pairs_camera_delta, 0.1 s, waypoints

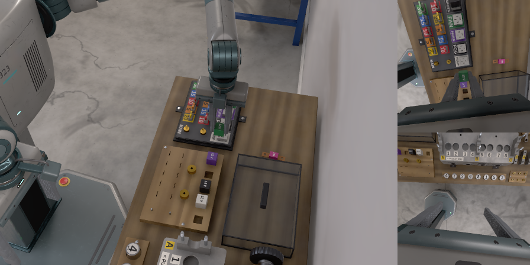R -303 169 856, 0 63 77, -32 73 -60, 128. L 59 -15 1309, -1 64 77, 98 16 -13, 27. Camera 1085, 0 -64 -77

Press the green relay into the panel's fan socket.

R: position x=+0 y=+1 z=+0 rotation rx=-0.1 ry=+0.0 rz=+0.0 | L: position x=+23 y=-71 z=+59 rotation rx=+0.1 ry=+0.1 rz=+0.3 grip=-27
